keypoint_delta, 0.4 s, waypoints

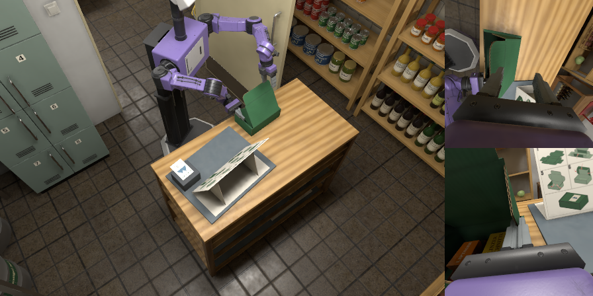R 99 1625 1232, 64 8 -77, -77 0 -64, 5. L 233 1417 1313, 17 97 -18, 61 -25 -75, 62. Base. Camera 2583, -2 85 53, 100 2 0

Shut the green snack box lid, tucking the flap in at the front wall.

R501500500496501497503501503 L473541484497502501495500499 B500500500
